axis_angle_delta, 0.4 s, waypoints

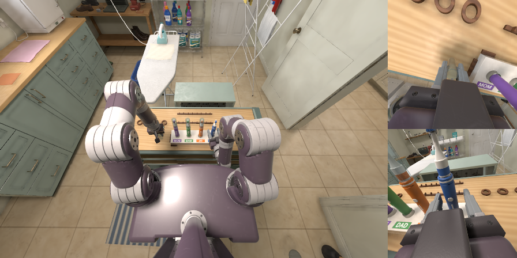R 417 -128 111, 97 16 -17, 17 -99 0, 54. L 413 233 70, 13 1 -99, 12 -99 0, 25. Base. Head 0 60. Camera 10 0 854, 50 0 -87, 0 -100 0

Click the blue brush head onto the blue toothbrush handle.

right position: 0.2 0.2 0.0; rotation: 0.17 0.06 0.98 0.6; gripper: 4.6
left position: 0.1 -0.1 -0.1; rotation: -0.34 -0.94 0.03 0.1; gripper: 4.6
base: 0.0 0.0 0.0
